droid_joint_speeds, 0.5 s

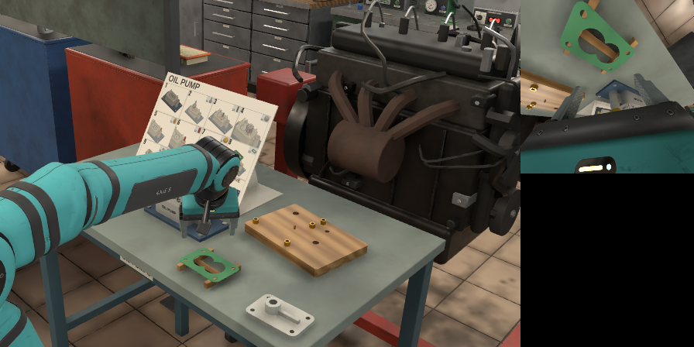R joints -17 -23 126 19 57 -45, 459 187 924, 25 36 -90, -82 57 0, 92. Camera -257 -671 1583, 64 64 -42, 71 -70 4

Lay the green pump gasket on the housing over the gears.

[0.39, 0.09, 0.09, 0.63, 0.41, -1.43, 0.16]
